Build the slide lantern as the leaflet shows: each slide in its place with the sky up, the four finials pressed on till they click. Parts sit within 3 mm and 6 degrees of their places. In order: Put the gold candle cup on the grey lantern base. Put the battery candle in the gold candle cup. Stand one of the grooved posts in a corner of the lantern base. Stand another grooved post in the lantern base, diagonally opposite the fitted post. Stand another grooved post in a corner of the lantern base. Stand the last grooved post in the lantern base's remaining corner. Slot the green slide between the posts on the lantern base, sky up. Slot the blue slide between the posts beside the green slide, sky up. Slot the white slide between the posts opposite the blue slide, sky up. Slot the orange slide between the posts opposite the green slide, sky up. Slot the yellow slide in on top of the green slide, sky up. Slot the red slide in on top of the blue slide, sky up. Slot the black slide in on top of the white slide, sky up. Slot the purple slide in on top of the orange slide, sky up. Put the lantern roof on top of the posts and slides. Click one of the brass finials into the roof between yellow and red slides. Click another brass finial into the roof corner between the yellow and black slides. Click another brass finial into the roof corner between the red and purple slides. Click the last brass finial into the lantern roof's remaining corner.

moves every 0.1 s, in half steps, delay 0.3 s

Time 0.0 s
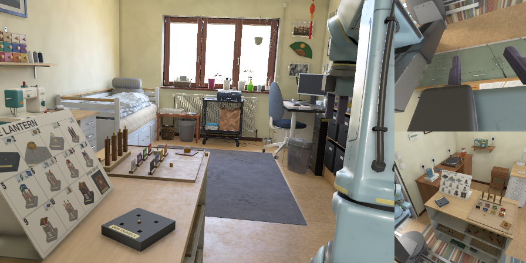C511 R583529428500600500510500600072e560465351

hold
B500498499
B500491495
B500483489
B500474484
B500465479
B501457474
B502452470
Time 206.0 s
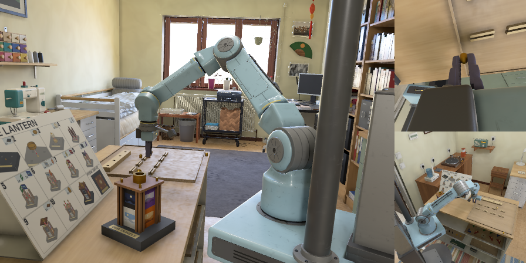C511 R459582528499600500509500600013e529486523

R500474392
R499474395500498500500
R498474393
R498476393e485478457
R499476395
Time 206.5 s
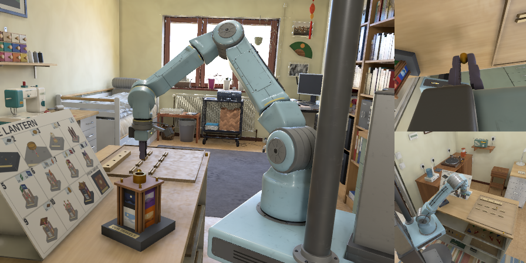C511 R459575502500600500508500600013e526478513

R500476392
R500474392500498500500
R499474390
R498476393e478490455
R498478393498498501500
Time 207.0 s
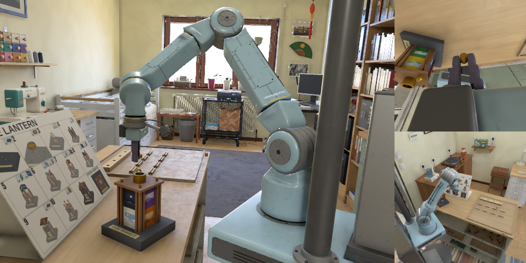C511 R459569472500600500507500600013e521471499

R500480397
R500486408
R500496418499498498500
R500506446
R500512472
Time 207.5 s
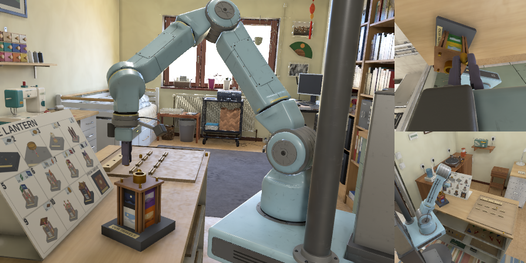C511 R458562443500600500506500600013e515468486

R500510489
hold
R499502498
hold
hold
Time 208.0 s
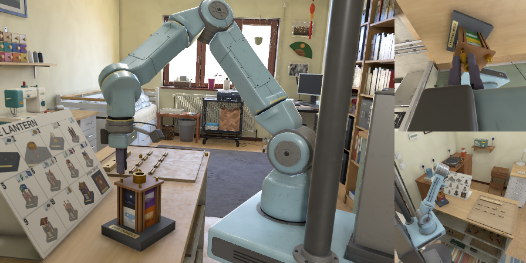C511 R458564433501600500505500600013e510469479

hold
R500508500
R498516501
R498518501
R500516500
R500514500501500502500
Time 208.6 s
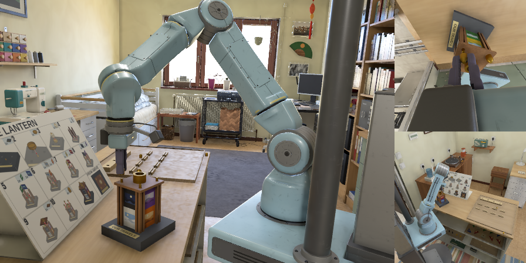C511 R458565433501600500505500600013e509470479

R500512500
R500512500
R500512500e490510506
R500516500
R501520502
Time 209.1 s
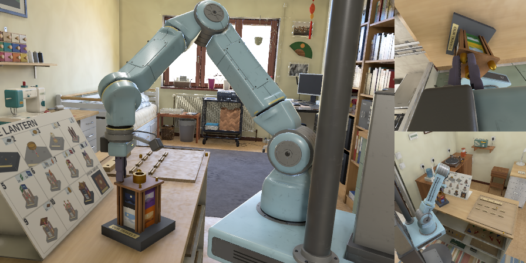C511 R458569433500600500505500600013e507471479

hold
hold
hold
R501504502
R501498502
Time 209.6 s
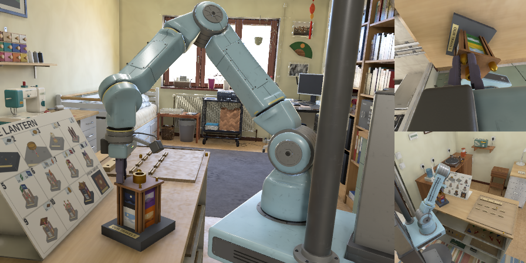C511 R458570433499600500505500600013e506472479

R500496500
hold
hold
hold
R500500500
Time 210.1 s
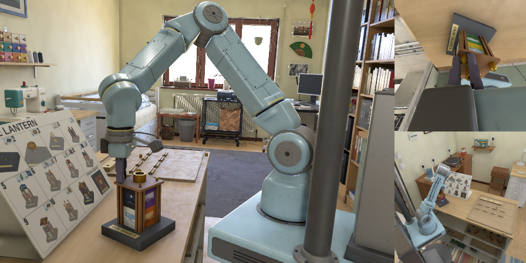C511 R458570433500600500505500600013e507472479

R500502500500500500510
R500502500500500500508
hold
hold
R500498500
R502484499
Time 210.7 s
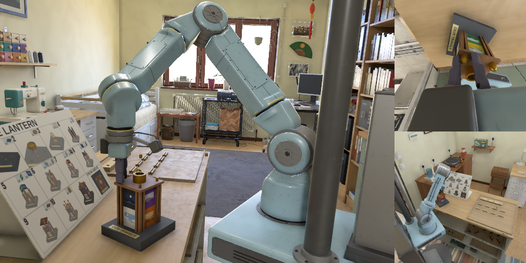C511 R458570433500600500505500600021e507472479

R503466501500500500507
R506456521
R513454544
R523470573
R529492594e554484545
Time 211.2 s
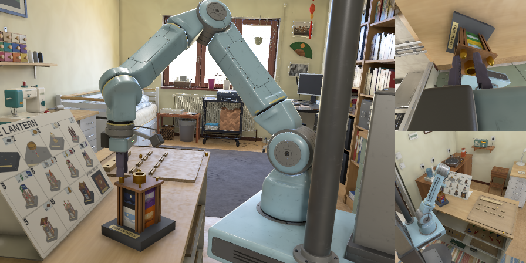C511 R458565433500600500505500600025e509470479

R531506604499502498500e552492550
R531514606e551494547
R533518605e547496544
R531518604e544500541
R531520606e542502541
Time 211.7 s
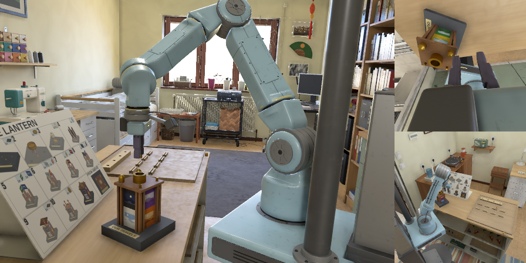C511 R465561456500600500506500600028e523465488

R531520606502502499500e542506541
R531520606e540508542
R532520603
R532518603
R531518604
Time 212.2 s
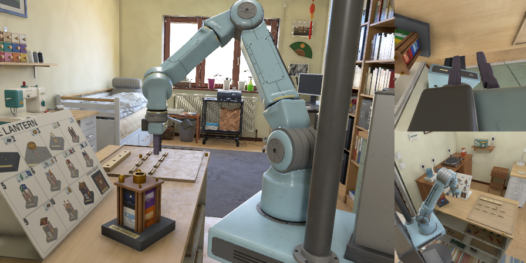C511 R474566485500600500506500600028e536465500

R531520604500502500500e537522545
R531520604
R531520606
R531518604
R530518602
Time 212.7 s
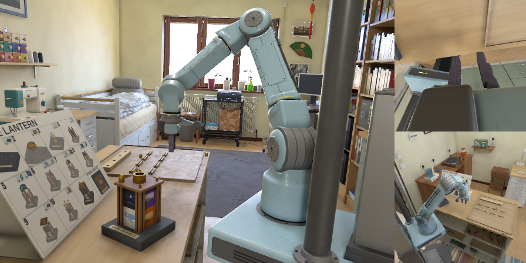C511 R484572516500600500507500600028e549470514

R531518604500502500500e530534544
R531518604e531538546
R531520604
R530520602
R531518604
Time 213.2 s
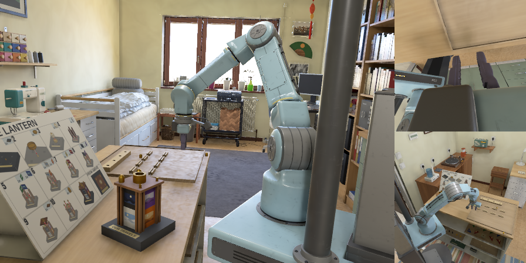C511 R492576542500600499508501600028e555477523

R533518605
R531520606500502500500e517548538
R531520604e513552538
R531520604e508554536
R529518605e501556534
